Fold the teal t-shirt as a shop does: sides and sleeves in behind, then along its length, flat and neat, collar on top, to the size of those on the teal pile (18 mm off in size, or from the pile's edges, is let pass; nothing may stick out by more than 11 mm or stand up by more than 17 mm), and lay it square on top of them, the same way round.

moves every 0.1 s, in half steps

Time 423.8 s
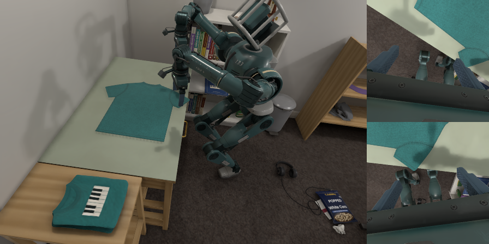C545 R511645519500600500475500597110e527602591 L512649433500600500476500597110e573606390

hold
B500501499
B501505496
B501510491
B502515487
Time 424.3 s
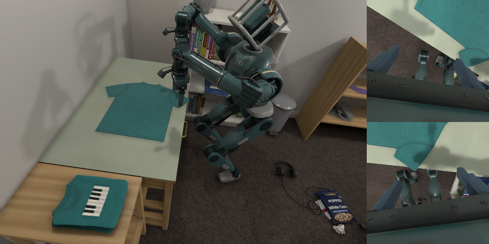C545 R511645519500600500476500597110e529602590 L512649433500600500477500597110e572606388

B502520483
B503524479
B503528475
B504531473
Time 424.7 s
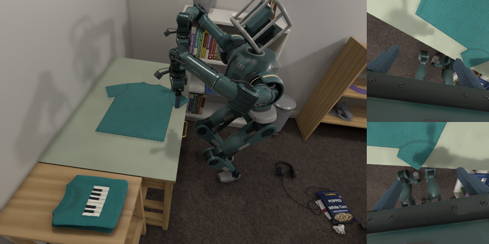C545 R513645515500600500483500598110e535602586 L509649429500600500483500599110e566606381

B504533471
B505535469
B505537467
B505537467
